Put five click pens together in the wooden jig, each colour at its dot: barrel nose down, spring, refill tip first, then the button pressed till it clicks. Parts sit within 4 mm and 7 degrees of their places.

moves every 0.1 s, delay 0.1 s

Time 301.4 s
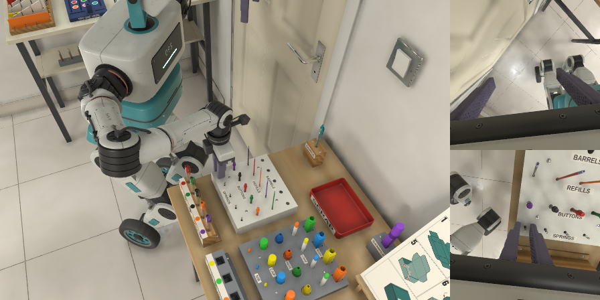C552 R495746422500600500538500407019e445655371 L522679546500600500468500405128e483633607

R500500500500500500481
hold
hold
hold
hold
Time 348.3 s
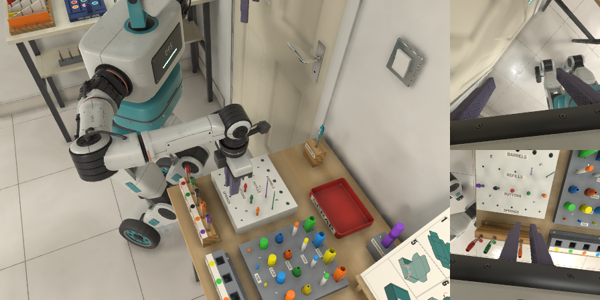C552 R507719391499600500538500407019e433653367 L522679546500600500468500405128e483633607

R544501518e541492521
R542503517e538497522
R535511514
R525517510
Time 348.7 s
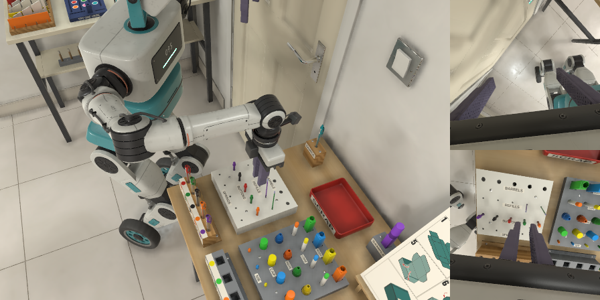C552 R526720399499600500538500407019e452650377 L522680546500600500468500405128e483633607

R514519505
R505517501
R500510499
hold
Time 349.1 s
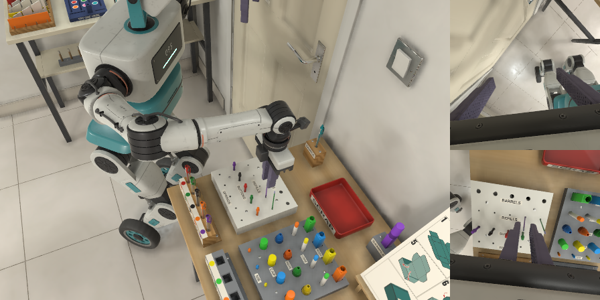C552 R531727401499600500538500407019e460654381 L522679546500600500468500405128e483633607

hold
hold
R500500500500500500481
hold
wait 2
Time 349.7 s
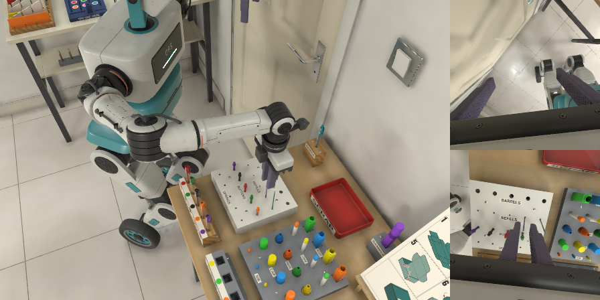C552 R531728401500600500538500407019e459654380 L522679546500600500468500405128e483633607

hold
hold
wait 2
R500489500
R500475500
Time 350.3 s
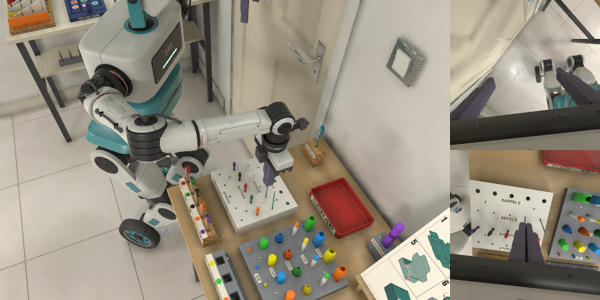C552 R531728401500600500538500407001e459654380 L522679546500600500468500405128e483633607

R500461500
R499453500
R496449497
R489450493e489480504
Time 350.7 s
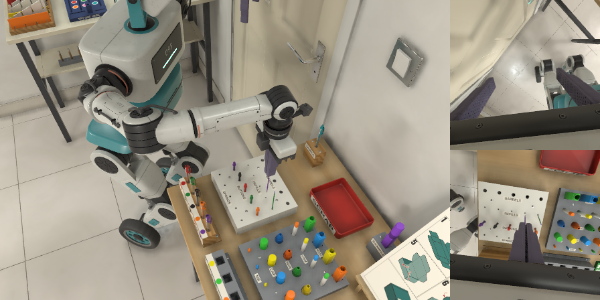C552 R531712401500600500538500407001e458649382 L522679546500600500468500405128e483633607

R477460485e479483495
R466472476
R459485471
R456495470
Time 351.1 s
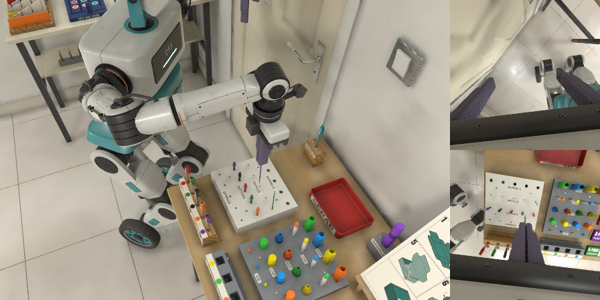C552 R521694394500600500538500407001e449642380 L522680546500600500468500405128e483633607

R455500470
R456500470
R459500472
R463501475e466512489
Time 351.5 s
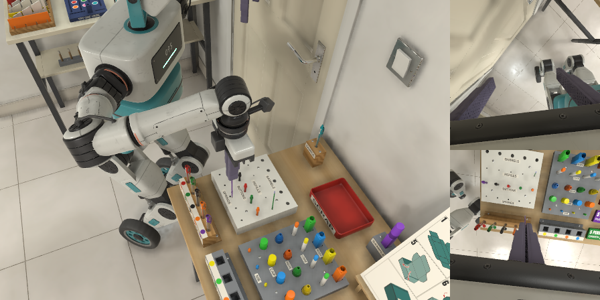C552 R502693381501600500538500407001e430647370 L522679546500600500468500405128e483633607

R471505481
R481508486
R490507493
R497502498
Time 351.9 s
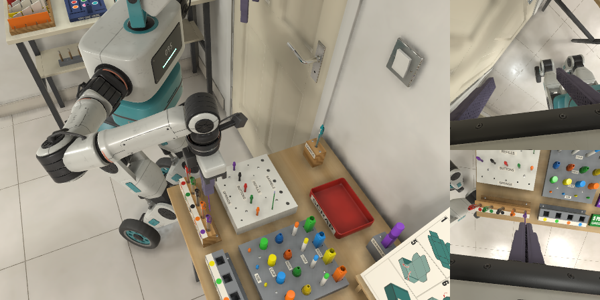C552 R489695372500600500538500407001e418652365 L522679546500600500468500405128e483633607

hold
hold
R501510500
R500523500
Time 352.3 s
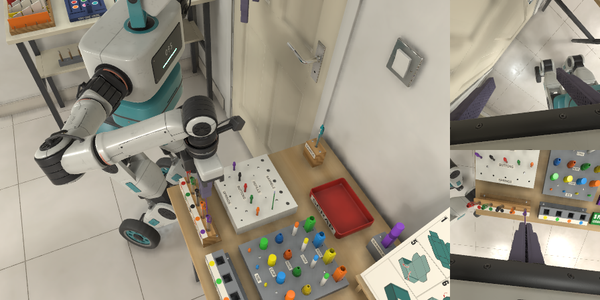C552 R488695371500600500538500407001e418653365 L522679546500600500468500405128e483633607

R500535500
R500542500
R500541500
R500536500
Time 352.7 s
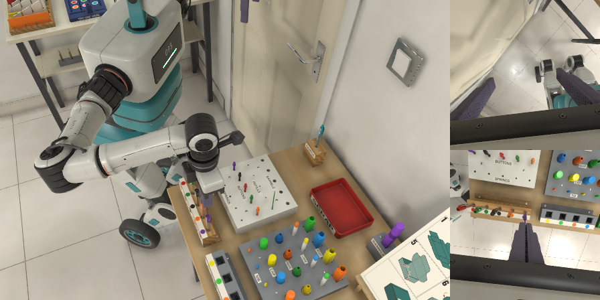C552 R488709371500600500538500407001e416659363 L522679546500600500468500405128e483633607

R500527500e496505499
R500519500
R500509500
hold
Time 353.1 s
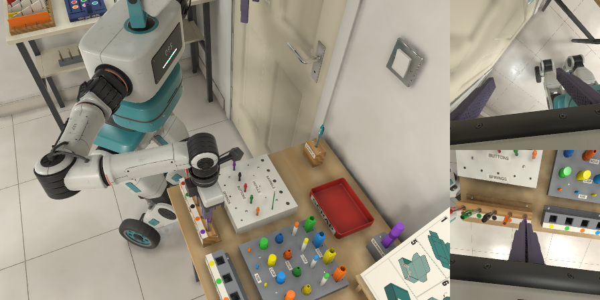C552 R488722371500600500538500407001e414662362 L522680546500600500468500405128e483633607

hold
hold
R500500500500500500518
hold
hold
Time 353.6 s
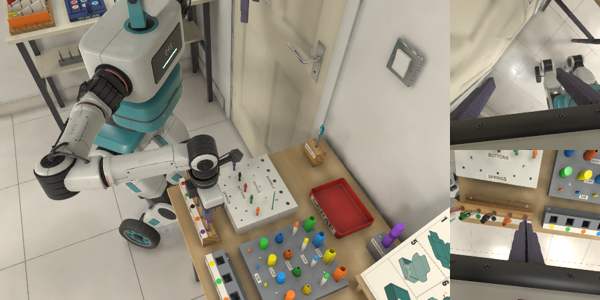C552 R488723371500600500538500407002e414662362 L522679546500600500468500405128e483633607

hold
hold
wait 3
R506492502
R513486506
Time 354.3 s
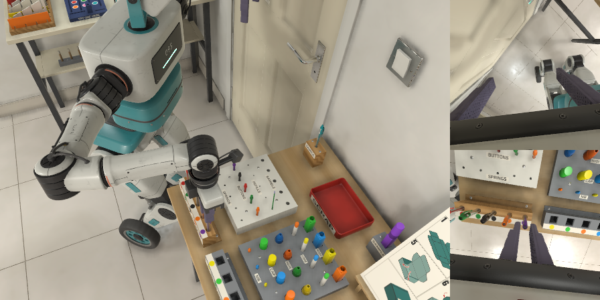C552 R488722371500600500538500407019e414662362 L522679546500600500468500405128e483633607

R526489511
R537496515
R543500517
R545500518
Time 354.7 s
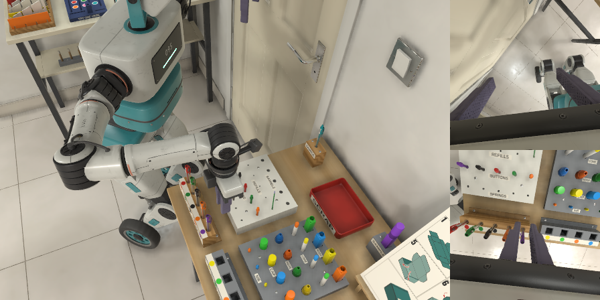C552 R501719377499600500538500407019e425657365 L522679546500600500468500405128e483633607

R545500519
R545500518
R545501518e541494522
R542503517
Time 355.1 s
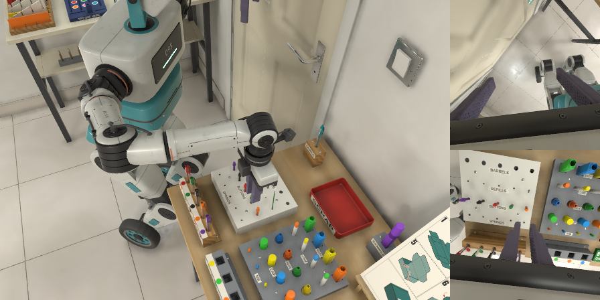C552 R521719385499600500538501407019e445653372 L522679546500600500468500405128e483633607

R534510514
R525517509
R514519504
R505517502
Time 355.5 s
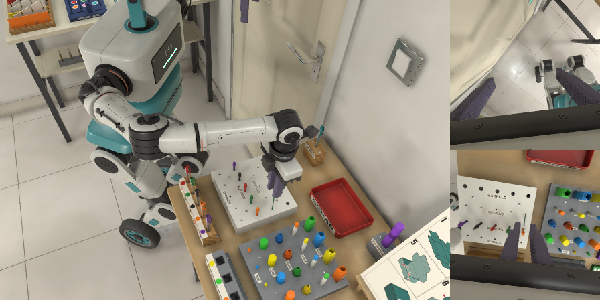C552 R535724390499600500538500407019e460654381 L522680546500600500468500405128e483633607

R500510500
hold
hold
R500500500
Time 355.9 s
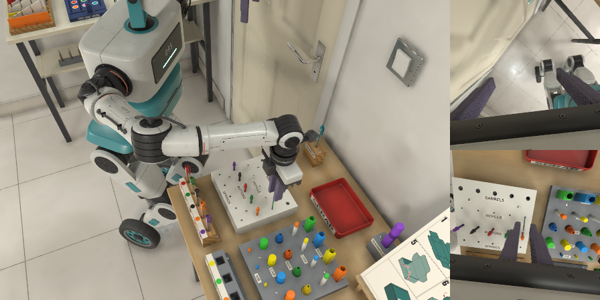C552 R535727391500600500538500407019e461656381 L522679546500600500468500405128e483633607

R500500500500500500481
hold
hold
hold
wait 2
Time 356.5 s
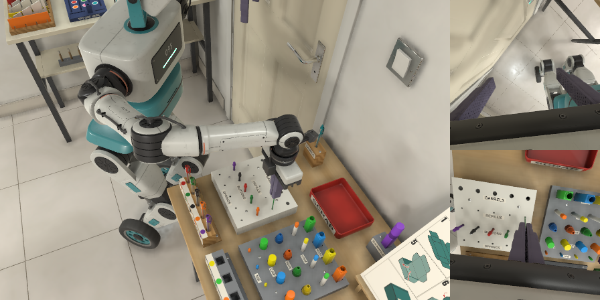C552 R535727391500600500538500407002e461656381 L522679546500600500468500405128e483633607

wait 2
R500489500
R500477500
R500464500
R500455500
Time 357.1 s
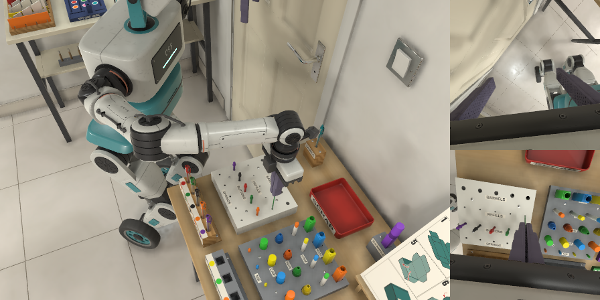C552 R535723391500600500538500407001e461654381 L522679546500600500468500405128e483633607

R496450501
R489451503e492478506
R476459505e480479497
R463469507e469484488
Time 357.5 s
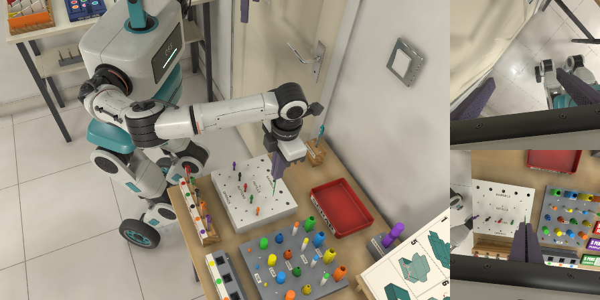C552 R533702391500600500538500407001e459646384 L522679546500600500468500405128e483633607

R454483508e461491481
R450493509
R448499510
R448501510
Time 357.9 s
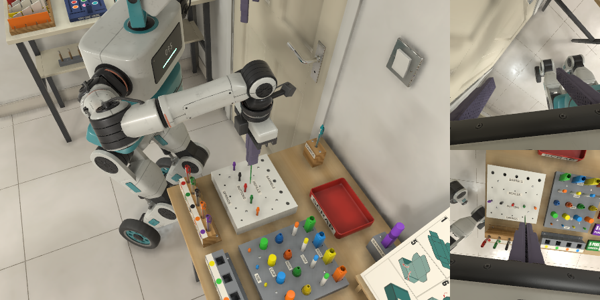C552 R514693395501600499538499407001e443641377 L522679546500600500468500405128e483633607

R448501510
R448501510e461509487
R452501510
R458502509
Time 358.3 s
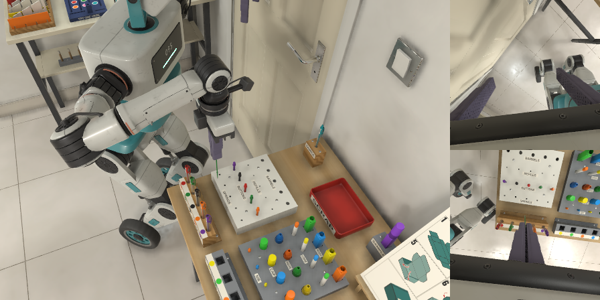C552 R491693399501600499538499407001e425645369 L522680546500600500468500405128e483633607

R467505507
R477508504
R488507502
hold
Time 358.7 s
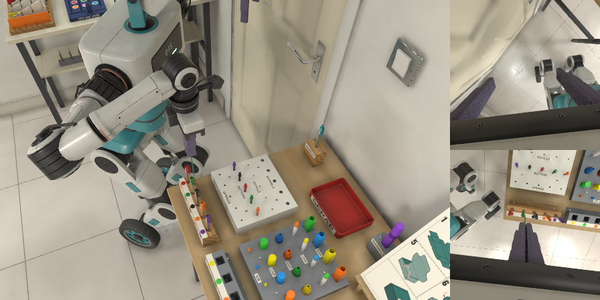C552 R477695402501600499538499407001e415650366 L522679546500600500468500405128e483633607

R500500501
hold
R500502500
R500511500
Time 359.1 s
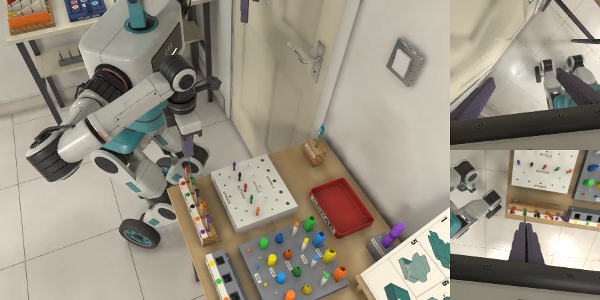C552 R476695402500600500538500407001e414651366 L522679546500600500468500405128e483633607

R500521500
R500533500
R500542500e494515495
R500542500e494513496
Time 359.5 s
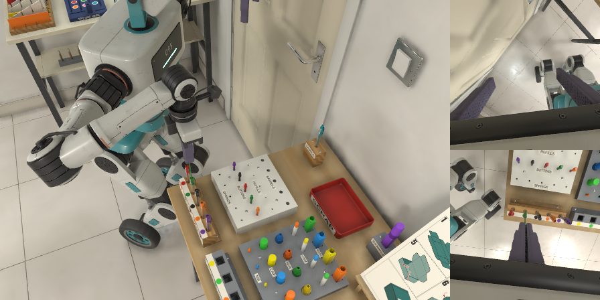C552 R476704402499600500538500407001e414655364 L522679546500600500468500405128e483633607

R500536500
R500527500
R500519500
R500509500
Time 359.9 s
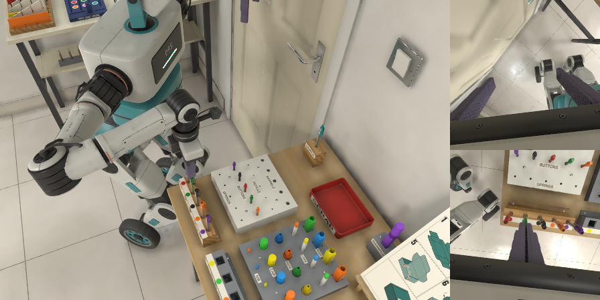C552 R476720402499600500538500407001e412660363 L522679546500600500468500405128e483633607

hold
R500500500
hold
R500500500500500500518
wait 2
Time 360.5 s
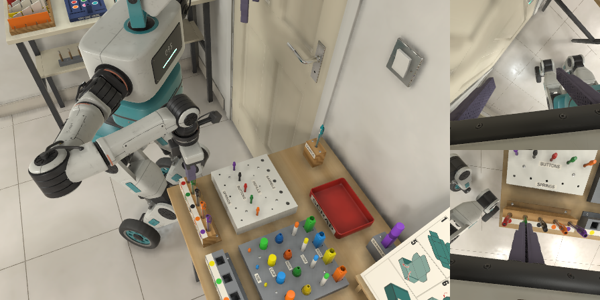C552 R476723402500600500538500407001e412661363 L522679546500600500468500405128e483633607

hold
hold
hold
hold
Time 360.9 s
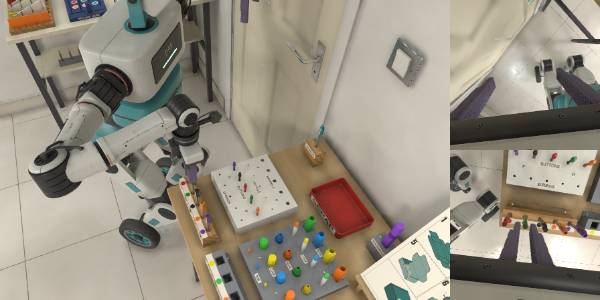C552 R476723402500600500538500407019e412661363 L522679546500600500468500405128e483633607

hold
R506493505500500500504
R515487512
R527490521
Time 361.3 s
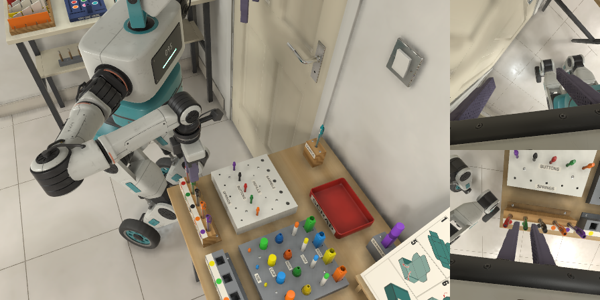C552 R478720403500600500538500407023e414660363 L522679546500600500468500405128e483633607

R537497529e545473514
R542502533e551474519
R543506533e550481521
R540515531
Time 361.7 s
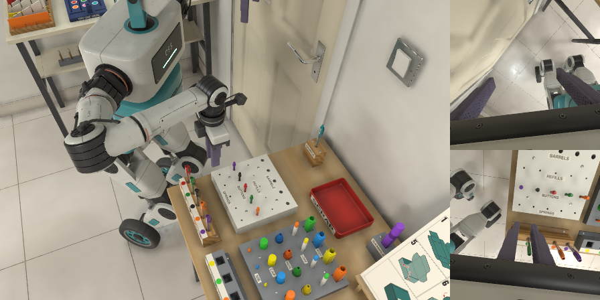C552 R494719416499600499538500407023e432649369 L522679546500600500468500405128e483633607

R535526527
R524534518
R512538509
R504533503
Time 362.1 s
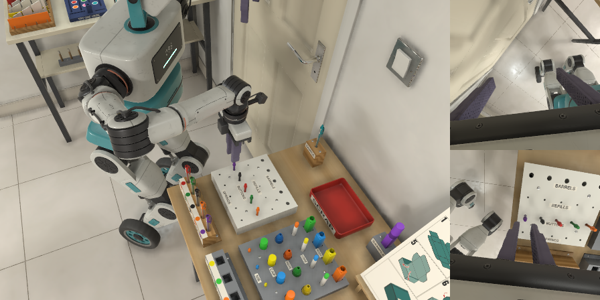C552 R506731426499600499538500407023e451648377 L522680546500600500468500405128e483633607

R501524500
R500512499
hold
R500500500
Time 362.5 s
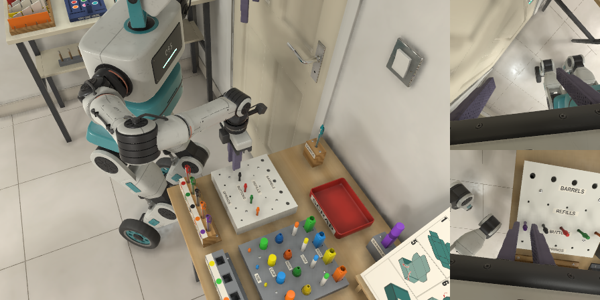C552 R507740427499600500538500407023e454653377 L522679546500600500468500405128e483633607

hold
R500500500500500500477
hold
hold
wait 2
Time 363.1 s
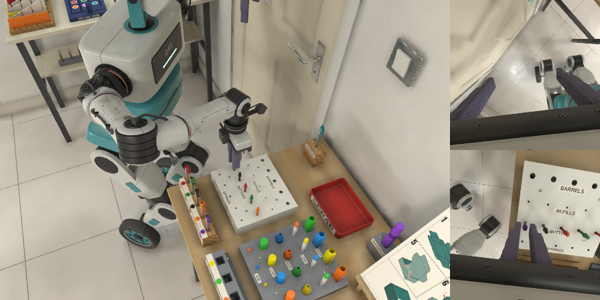C552 R507740427500600500538500407008e454653377 L522679546500600500468500405128e483633607

hold
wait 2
R500490500e497493501
R500478500e494488502
R500465500e492485502
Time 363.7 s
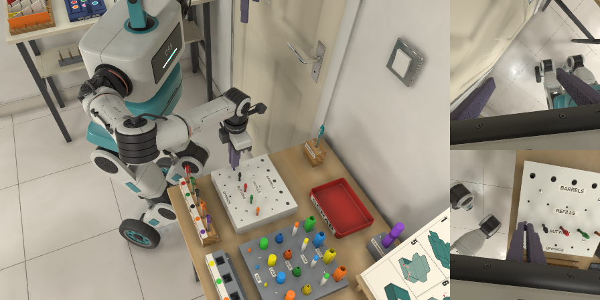C552 R507738427500600500538500407006e454652377 L522679546500600500468500405128e483633607

R500456499e490484502
R499451496500500500500e488483502
R497452491
R493459480
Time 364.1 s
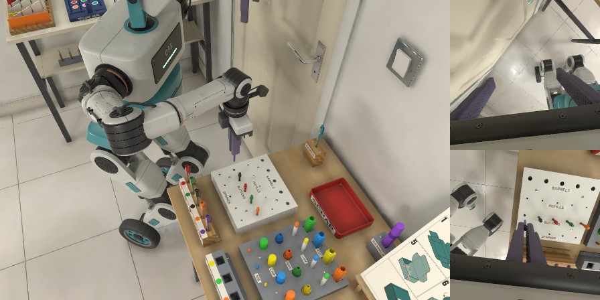C552 R507720426500600500538500407006e449645378 L522680546500600500468500405128e483633607

R488470467
R485484458
R484494453
R484499451e469512485
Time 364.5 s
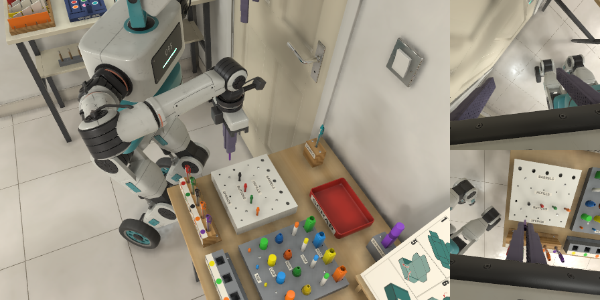C552 R502706413500600501538500407006e438644373 L522679546500600500468500405128e483633607

R484501451
R483501452
R483500452
R485500455
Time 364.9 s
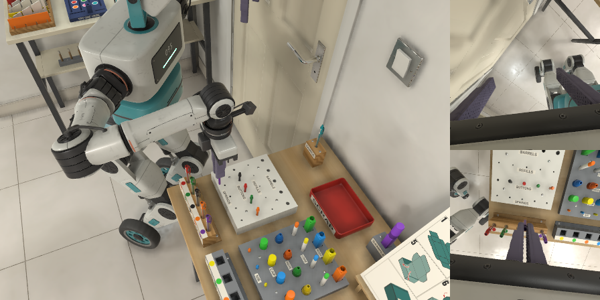C552 R495706391500600501538501407006e425651366 L522679546500600500468500405128e483633607

R487501461
R490505471
R493508480
R497506490
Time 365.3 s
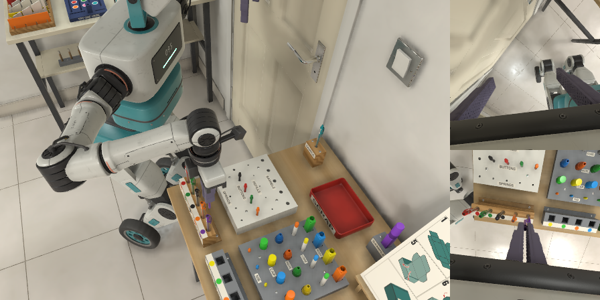C552 R489707374500600501538500407006e417658364 L522679546500600500468500405128e483633607

hold
R500500500
hold
hold
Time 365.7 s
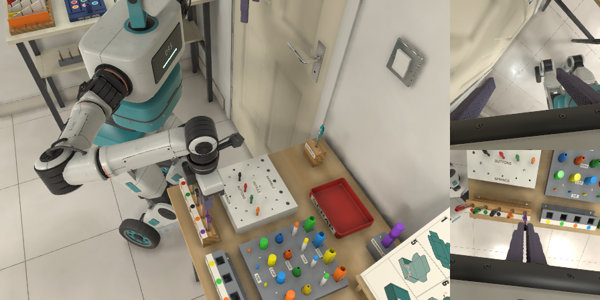C552 R488709371500600500538500407006e416659363 L522679546500600500468500405128e483633607

R501504500
R501508500e498499500
R501509501
R502506501
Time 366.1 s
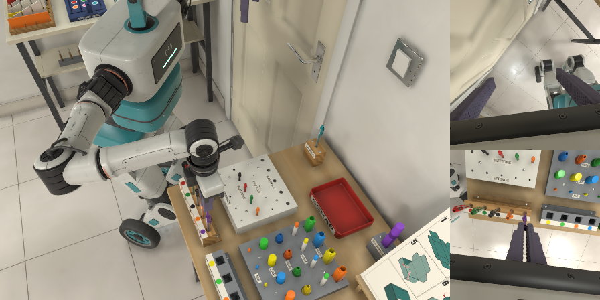C552 R488711371500600500538500407006e415659363 L522679546500600500468500405128e483633607

R501506500
R500506500
R499506500
R499505500
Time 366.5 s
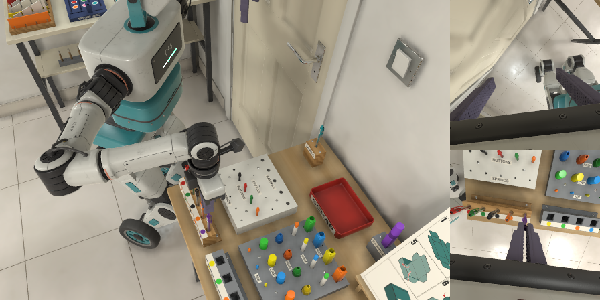C552 R489714372500600500538500407006e415659363 L522679546500600500468500405128e483633607

hold
R500501500
hold
hold
R500508500
